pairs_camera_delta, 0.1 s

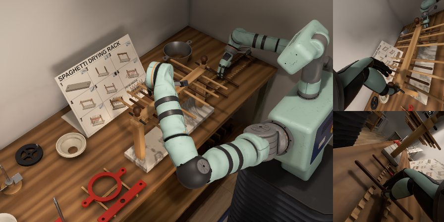R 285 -184 1869, -8 75 66, -67 45 -59, 5, tips 13 32 105, 19 51 107, 4 50 106. L -39 -47 1248, 0 70 72, 33 68 -66, 35, tips 12 -16 105, 18 -63 105, 4 -63 105. Base. Camera 1250, 1 -70 -72

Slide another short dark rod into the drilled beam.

R: position x=-2 y=-19 z=-30 rotation rx=-0.1 ry=-0.1 rz=+0.0 grip=-5 thumb thumb_x=-1 thumb_y=+9 thumb_z=-3 index index_x=+0 index_y=-4 index_z=-1 middle middle_x=+0 middle_y=-6 middle_z=-2 | L: position x=+0 y=+0 z=+0 grip=-1 thumb thumb_x=+0 thumb_y=+1 thumb_z=+0 index index_x=+0 index_y=-1 index_z=+0 middle middle_x=-1 middle_y=+0 middle_z=+1 | base forward=+0 left=+0 turn_left=+0.0
